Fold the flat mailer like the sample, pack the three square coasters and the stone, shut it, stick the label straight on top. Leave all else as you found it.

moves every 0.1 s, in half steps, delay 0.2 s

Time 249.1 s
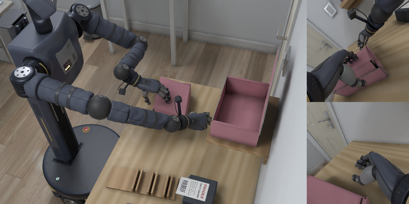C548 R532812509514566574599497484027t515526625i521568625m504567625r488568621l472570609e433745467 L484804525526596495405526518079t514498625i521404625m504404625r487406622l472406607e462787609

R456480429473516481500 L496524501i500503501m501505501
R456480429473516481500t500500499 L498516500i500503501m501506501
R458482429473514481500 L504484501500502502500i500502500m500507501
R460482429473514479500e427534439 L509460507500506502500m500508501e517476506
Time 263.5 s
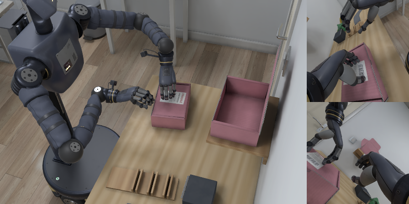C548 R475788510578556471559419503043t515518625i521576625m504576625r487574622l472578609e402780444 L493801540500600500501500600058t517489624i521416625m504416625r487419622l473416610e466768636

Rl500502499 L528466589500488500500l500499500e477470566
L529468591500488500500i500501500l500499500
L528468589500488500500l500498500
Rl500501500 L526468589500488502500
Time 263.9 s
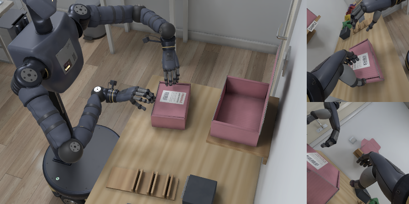C548 R475788510578556471559419503064t515508624i521586625m504586625r487587622l473587610e402780444 L498792556500600500493500600065t515493624i521413625m504413625r487414622l473413609e462763648

L523472580500490502500
L514484546500494500500
hold
L500500498
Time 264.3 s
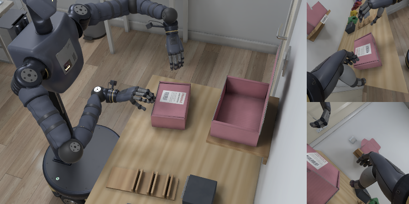C548 R475788510578556471559419503064t515507624i521586625m504586625r487587622l472589609e402780444 L503785575500600500485500599064t515492624i521413625m504413625r487414622l473411609e456758659

hold
hold
hold
R496498501
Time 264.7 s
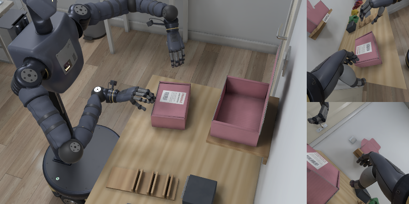C548 R475788510578556471559419503064t515507624i521586625m504586625r487587622l472589609e402780444 L504785576500600500484500599064t515492624i521413625m504413625r487414622l473411609e455757660

R496498501
hold
R498500500
hold
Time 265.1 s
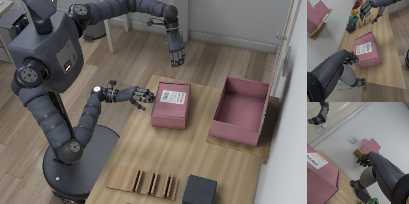C548 R475788510578556471559419503064t515507624i521586625m504586625r487587622l472589609e402780444 L504785576500600500484500599064t515492624i521413625m504413625r487414622l473411609e455757660

hold
hold
hold
hold
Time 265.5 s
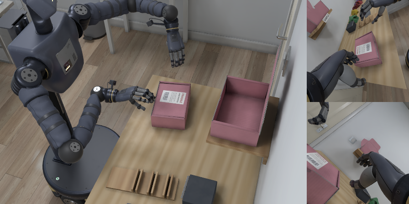C548 R474788510578556471559419503064t515507624i521586625m504586625r487587622l472589609e402781444 L504785576500600500484500599064t515492624i521413625m504413625r487414622l473411609e455757660

hold
hold
hold
hold
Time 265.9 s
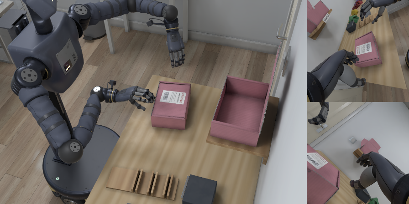C548 R474788510578556471559419503064t515507624i521586625m504586625r487587622l472589609e402781444 L504785576500600500484500599064t515492624i521413625m504413625r487414622l473411609e455757660

done
